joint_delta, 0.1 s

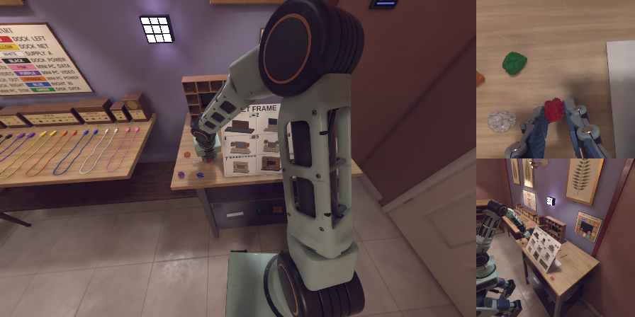R joints -13 29 26 114 -47 25 55, 494 286 28, 36 12 -93, 33 -94 0, 23. Torso joints 302. Base. Camera -1 137 587, 67 2 -74, 3 -100 0

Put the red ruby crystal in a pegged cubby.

R512492516476522522478486 B500500500
